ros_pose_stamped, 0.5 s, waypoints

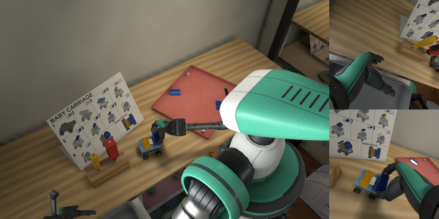R 452 23 103, 13 25 -96, 90 -44 1, 57, tips 16 10 125, 23 82 125, 6 82 125, -10 43 56, -22 42 51. L 382 479 150, -20 -74 -64, -77 -29 57, 96, tips 15 12 123, 21 -106 124, 4 -106 125, -13 -107 122, -28 -104 102. Base. Camera -112 535 1225, 45 -45 -77, -71 -70 0
right_pose: {position: {x: 0.4520, y: 0.0230, z: 0.1031}, orientation: {x: -0.840, y: -0.525, z: -0.121, w: 0.071}}
right_gripper: {position: 0.0570}
right_thumb: {thumb_x: 0.0155, thumb_y: 0.0098, thumb_z: 0.1246}
right_index: {index_x: 0.0233, index_y: 0.0817, index_z: 0.1253}
right_middle: {middle_x: 0.0061, middle_y: 0.0819, middle_z: 0.1251}
right_ring: {ring_x: -0.0100, ring_y: 0.0431, ring_z: 0.0556}
right_little: {little_x: -0.0220, little_y: 0.0419, little_z: 0.0505}
left_pose: {position: {x: 0.3823, y: 0.4794, z: 0.1503}, orientation: {x: 0.797, y: -0.431, z: 0.098, w: 0.413}}
left_gripper: {position: 0.0960}
left_thumb: {thumb_x: 0.0151, thumb_y: 0.0120, thumb_z: 0.1231}
left_index: {index_x: 0.0211, index_y: -0.1057, index_z: 0.1242}
left_middle: {middle_x: 0.0040, middle_y: -0.1062, middle_z: 0.1253}
left_ring: {ring_x: -0.0125, ring_y: -0.1069, ring_z: 0.1215}
left_little: {little_x: -0.0281, little_y: -0.1044, little_z: 0.1022}
base: {forward: 0.0000, left: 0.0000, turn_left: 0.000}

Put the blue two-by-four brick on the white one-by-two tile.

right_pose: {position: {x: 0.4553, y: 0.0259, z: 0.1006}, orientation: {x: -0.839, y: -0.527, z: -0.120, w: 0.070}}
right_gripper: {position: 0.0423}
right_thumb: {thumb_x: 0.0193, thumb_y: 0.0555, thumb_z: 0.1114}
right_index: {index_x: 0.0216, index_y: 0.0579, index_z: 0.1205}
right_middle: {middle_x: 0.0055, middle_y: 0.0592, middle_z: 0.1191}
right_ring: {ring_x: -0.0104, ring_y: 0.0425, ring_z: 0.0558}
right_little: {little_x: -0.0217, little_y: 0.0419, little_z: 0.0505}
left_pose: {position: {x: 0.3823, y: 0.4792, z: 0.1505}, orientation: {x: 0.797, y: -0.431, z: 0.098, w: 0.413}}
left_thumb: {thumb_x: 0.0150, thumb_y: 0.0120, thumb_z: 0.1231}
left_index: {index_x: 0.0211, index_y: -0.1056, index_z: 0.1242}
